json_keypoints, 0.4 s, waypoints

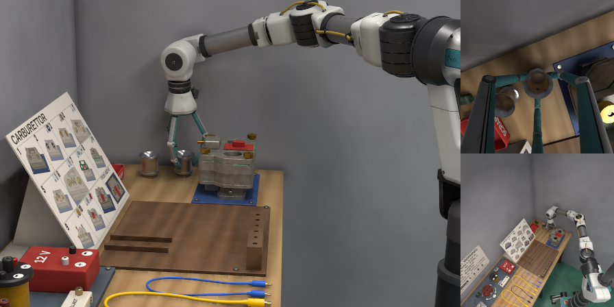R 222 -837 33, -9 -8 -99, -10 99 -7, 38, tips 0 -23 198, 22 14 199, -23 14 199. Base. Camera 1109 966 644, -48 -83 -28, -87 49 2
{"arm": {"points": [233.7, -827.5, 151.9, 225.3, -865.3, 34.7, 219.4, -807.8, 30.9], "thumb": [0.0, -23.2, 198.0], "index": [21.6, 14.1, 199.4], "middle": [-23.1, 14.1, 199.1]}, "base": [0.0, 0.0, 0.000]}

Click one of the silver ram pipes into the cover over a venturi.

{"arm": {"points": [201.5, -786.4, 291.1, 192.2, -816.8, 173.4, 187.8, -773.9, 170.6], "thumb": [0.0, 8.1, 186.4], "index": [-21.1, -12.3, 177.8], "middle": [19.0, -11.0, 178.4]}}
